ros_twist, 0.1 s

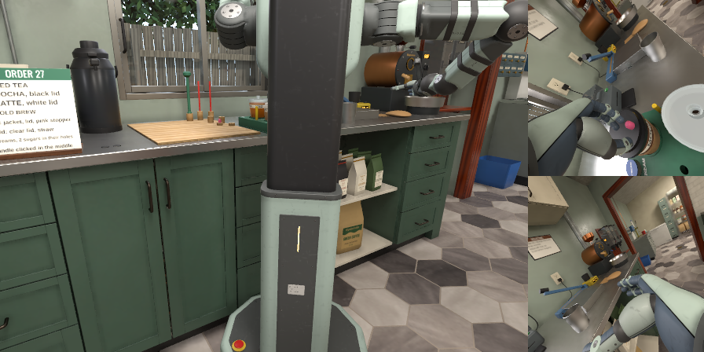R 415 -378 1092, 76 63 -18, 64 -77 0, 81, tips 13 -16 101, 18 94 102, 3 95 103, -11 95 99. L 583 104 1091, 1 -1 -100, -94 33 -1, 23, tips 13 -22 104, 20 -59 106, 5 -57 105, -8 -34 55. Base. Camera -903 2 1131, 95 12 -30, 12 -99 1

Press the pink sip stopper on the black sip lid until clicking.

right_twist: {linear: {x: 0.004, y: 0.000, z: -0.001}, angular: {x: 0.00, y: 0.00, z: 0.00}}
right_gripper: {position: 0.080}
right_thumb: {thumb_x: 0.000, thumb_y: 0.000, thumb_z: 0.000}
right_index: {index_x: 0.000, index_y: 0.000, index_z: 0.000}
right_middle: {middle_x: 0.000, middle_y: 0.000, middle_z: 0.000}
right_ring: {ring_x: 0.000, ring_y: 0.000, ring_z: 0.000}
left_twist: {linear: {x: 0.004, y: 0.000, z: -0.002}, angular: {x: 0.00, y: 0.00, z: 0.00}}
left_gripper: {position: 0.022}
left_thumb: {thumb_x: 0.000, thumb_y: 0.000, thumb_z: 0.000}
left_index: {index_x: 0.000, index_y: 0.000, index_z: 0.000}
left_middle: {middle_x: 0.000, middle_y: 0.000, middle_z: 0.000}
left_ring: {ring_x: 0.000, ring_y: 0.000, ring_z: 0.000}
cmd_vel: {linear: {x: 0.000, y: 0.000}, angular: {z: 0.00}}
